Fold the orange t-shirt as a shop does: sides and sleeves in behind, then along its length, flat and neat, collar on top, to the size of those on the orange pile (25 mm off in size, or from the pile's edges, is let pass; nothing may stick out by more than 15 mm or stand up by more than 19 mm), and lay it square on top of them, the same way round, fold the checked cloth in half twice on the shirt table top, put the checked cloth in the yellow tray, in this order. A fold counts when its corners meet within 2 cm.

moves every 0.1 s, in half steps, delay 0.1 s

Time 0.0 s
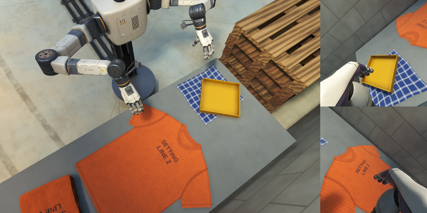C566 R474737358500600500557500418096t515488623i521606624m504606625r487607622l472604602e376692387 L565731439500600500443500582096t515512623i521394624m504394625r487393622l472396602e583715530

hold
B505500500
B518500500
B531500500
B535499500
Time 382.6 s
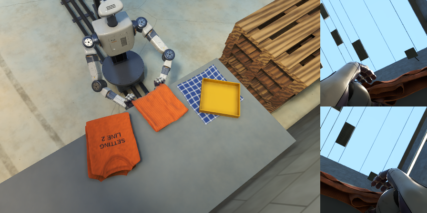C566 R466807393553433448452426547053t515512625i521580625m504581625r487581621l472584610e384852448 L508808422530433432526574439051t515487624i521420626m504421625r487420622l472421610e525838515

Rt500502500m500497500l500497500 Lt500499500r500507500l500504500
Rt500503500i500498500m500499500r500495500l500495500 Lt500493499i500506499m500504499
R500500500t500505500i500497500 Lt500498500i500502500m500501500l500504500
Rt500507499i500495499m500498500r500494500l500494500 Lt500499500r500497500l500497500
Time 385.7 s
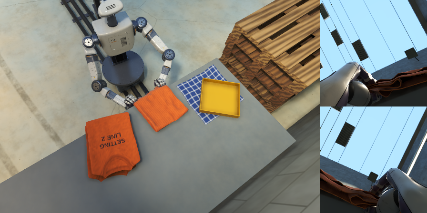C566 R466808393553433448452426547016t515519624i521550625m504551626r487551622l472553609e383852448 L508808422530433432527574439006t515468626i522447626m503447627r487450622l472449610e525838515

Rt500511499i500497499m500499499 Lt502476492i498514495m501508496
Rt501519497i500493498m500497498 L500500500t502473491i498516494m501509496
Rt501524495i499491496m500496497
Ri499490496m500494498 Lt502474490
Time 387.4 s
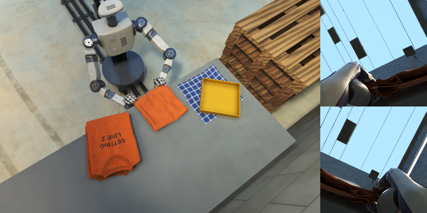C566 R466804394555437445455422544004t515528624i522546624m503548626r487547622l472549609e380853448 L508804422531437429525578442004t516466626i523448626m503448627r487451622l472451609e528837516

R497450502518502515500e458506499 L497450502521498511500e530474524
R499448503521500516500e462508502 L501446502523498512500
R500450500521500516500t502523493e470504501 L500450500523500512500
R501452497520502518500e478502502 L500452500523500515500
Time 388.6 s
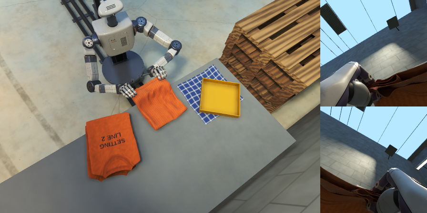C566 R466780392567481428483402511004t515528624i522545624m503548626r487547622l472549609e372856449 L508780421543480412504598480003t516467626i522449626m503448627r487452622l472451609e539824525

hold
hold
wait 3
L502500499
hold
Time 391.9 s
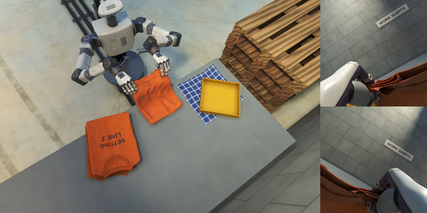C566 R470759387552570451539430441003t515527625i521544623m503547625r487547622l472549609e369795432 L512759416528570434458571557003t515467626i522449626m503449626r487452622l472451609e534789517

R502486496513500511500e516464507 L502486496515500510500
R502490496510500508500 L501490497510500506500
R499494498
hold
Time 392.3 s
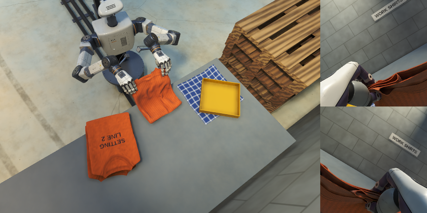C566 R470757387547577457544438435003t515527625i521544623m503547625r487547622l472549609e372787434 L512757416523577441455562564003t515467626i522449626m503449626r487452622l472451609e531784515

R500500500
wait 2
R500498500 L500498500
R500492500e500490500 L500492500e500490500
R500480500e500480500 L500482500e500480500
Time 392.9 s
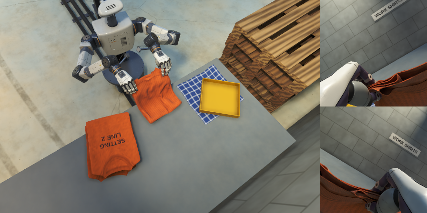C566 R470756387547577457544438435003t515527625i521544623m503547625r487547622l472549609e373787434 L512757416523577441455562564003t515467626i522449626m503449626r487452622l472451609e531784514

R500470500e500470500 L501470502e500470500
R498462501e500462500 L501460502e500462500
R500454500e501454502 L500452500e497454499
R498446501e504450502 L498446501e496450498
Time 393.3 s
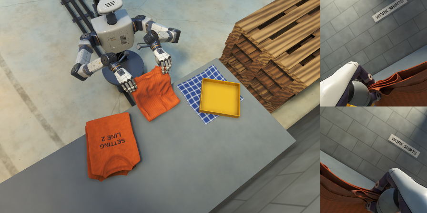C566 R470750387547578457544438435003t515527625i521544623m503547625r487547622l472549609e373781434 L512750416523577441455562564003t515467626i522449626m503449626r487452622l472451609e531778515

R501448502e505452501 L498448501e496452498
R501452502e503454501 L500454500e499454498
R500454500e501454502 L500454500e500454500
R498456501e500456500 L500458500e500458500
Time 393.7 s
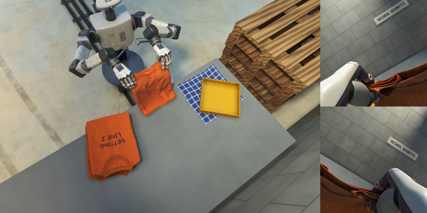C566 R470740387547578457544438435003t515527625i521544623m503547625r487547622l472549609e373771434 L512740416523577441455562564003t515467626i522449626m503449626r487452622l472451609e530768514

R498460501e500458500 L501460502e500460500
R500462500e500460500 L500462500e500462500
R500462500e502462499 L500462500e500460500
R500458500e502460499 L500458500e500458500
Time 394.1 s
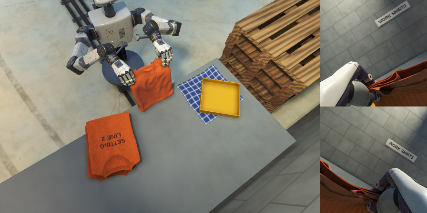C566 R470731387546578457544438435003t515527625i521544623m503547625r487547622l472549609e373763434 L512731416523577441455562564003t515467626i522449626m503449626r487452622l472451609e530760514

R500456500e500456500 L501456502e500456500
R500458500e500456500 L501458502e500458500
R500458500e500458500 L500458500e500458500
R500458500e500458500 L500458500e499458498
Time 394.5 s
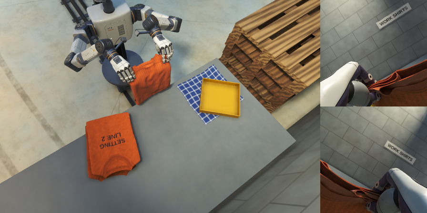C566 R470723387547577457544438435003t515527625i521544623m503547625r487547622l472549609e373754434 L512723416523577441455562564003t515467626i522449626m503449626r487452622l472451609e530751514

R500458500e500458500 L500458500e499458498
R498458501e500458500 L498458501e500458500
R498458501e500458500 L498458501e500456500
R500458500e500458500 L500458500e500458500
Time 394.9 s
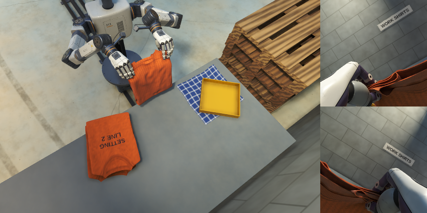C566 R470714387547578457544438435003t515527625i521544623m503547625r487547622l472549609e373746434 L512714416523577441455562564003t515467626i522449626m503449626r487452622l472451609e530743514

R500458500e500458500 L500458500e500458500
R500458500e500458500 L500458500e500458500
R500458500e500458500 L500458500e500458500
R500458500e500458500 L500458500e500458500
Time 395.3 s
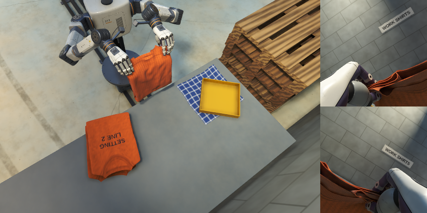C566 R470706387547577457544438435003t515527625i521544623m503547625r487547622l472549609e373737434 L512706416523577441455562564003t515467626i522449626m503449626r487452622l472451609e530734514

R500462500e500460500 L500462500e500460500
R499470503e497466499 L501470502e503466501
R498480501e496474498 L501478502e504474502
R500490500
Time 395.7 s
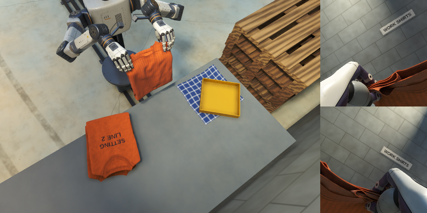C566 R470699387547577457544438435003t515527625i521544623m503547625r487547622l472549609e373730434 L512699416523577441455562564003t515467626i522449626m503449626r487452622l472451609e531727514

hold
hold
hold
hold
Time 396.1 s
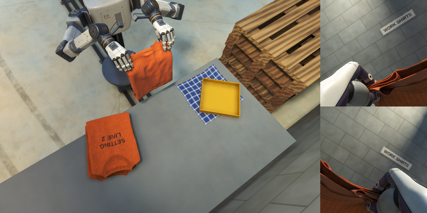C566 R470698387547578457544438435003t515527625i521544623m503547625r487547622l472549609e372728434 L512698416523577441455562564003t515467626i522449626m503449626r487452622l472451609e531725515

hold
hold
hold
hold
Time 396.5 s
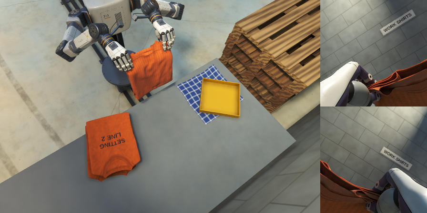C566 R470698387547577457544438435003t515527625i521544623m503547625r487547622l472549609e373728434 L512698416523577441455562564003t515467626i522449626m503449626r487452622l472451609e531725515

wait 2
R490500499501502502500 L491500496
R479502496503504501500 L482502492501502502500
R466504494503504501500 L470504485503504501500
R455506491503506501500 L461504481503506501500
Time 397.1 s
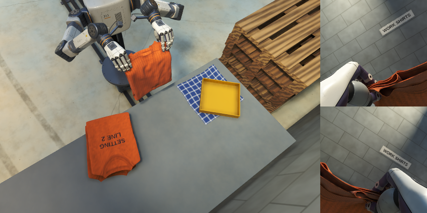C566 R468698387546578457543439434003t515527625i521544623m503547625r487547622l472549609e371728434 L510698415522578441455562564003t515467626i522449626m503449626r487452622l472451609e530725514

R445508489503508501500 L449506477504508502500
R435510488504508502500 L443508474504510502500
R429512486504510502500 L439512471504510502500
R430512488505510501500 L439514471504510502500e470494473
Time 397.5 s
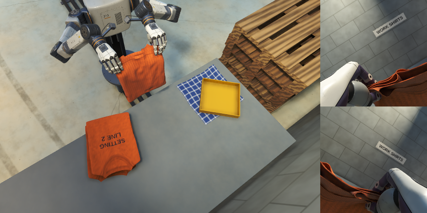C566 R456700384542579456540440431003t514527625i521544623m503547625r487547622l472549609e364730433 L499700410518579442458560569003t515467626i522449626m503449626r487452622l472451609e525724509

R432516487506510503500 L442518472505510501500
R433520489506508503500 L443520474505510501500
R433524489505508504500 L440522473504510502500
R434522486504510502500e450510509 L440522473504510502500
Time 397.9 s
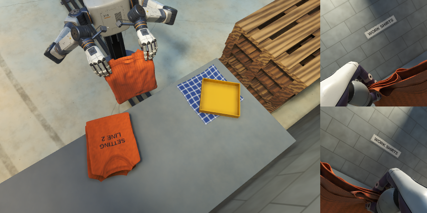C566 R442704381538582457536444426003t514527625i521544623m503547625r487547622l472549609e354733434 L487704404513582444462556573003t516467626i522449626m503449626r487452622l472451609e519724503

R435524488505510501500 L441524475505508501500
R436528489505508501500 L444528475506508503500
R437530491506508503500 L444530475505508504500
R438532490506508503500 L444532475504508502500
